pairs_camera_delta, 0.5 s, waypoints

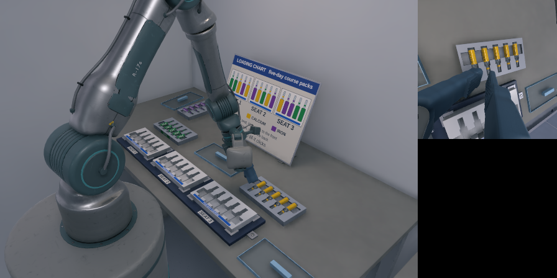R 134 120 1046, 39 87 30, 12 27 -95, 11. Base. Camera 718, -1 -86 -52

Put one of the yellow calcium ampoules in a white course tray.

position x=+45 y=-12 z=+33 rotation rx=+0.8 ry=-21.5 rz=-24.8 | base forward=+0 left=+0 turn_left=+0.0
